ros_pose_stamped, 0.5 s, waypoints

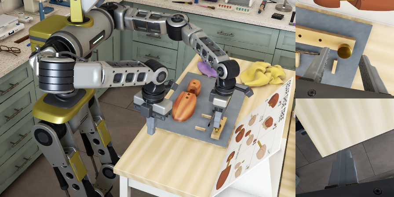R 400 -208 160, 0 0 -100, 97 -23 0, 0. L 576 40 85, 0 -1 -100, -4 -100 1, 50. Base. Camera 684 -1082 876, -27 79 -55, 94 35 4
right_pose: {position: {x: 0.3999, y: -0.2082, z: 0.1601}, orientation: {x: -0.784, y: -0.620, z: -0.002, w: 0.001}}
right_gripper: {position: 0.0000}
left_pose: {position: {x: 0.5759, y: 0.0403, z: 0.0845}, orientation: {x: 1.000, y: -0.021, z: -0.002, w: 0.003}}
left_gripper: {position: 0.0504}
base: {forward: 0.0000, left: 0.0000, turn_left: 0.000}

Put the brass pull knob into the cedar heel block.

left_pose: {position: {x: 0.5760, y: 0.0416, z: 0.0608}, orientation: {x: 1.000, y: -0.021, z: -0.001, w: -0.001}}
base: {forward: 0.0000, left: -0.0001, turn_left: 0.000}
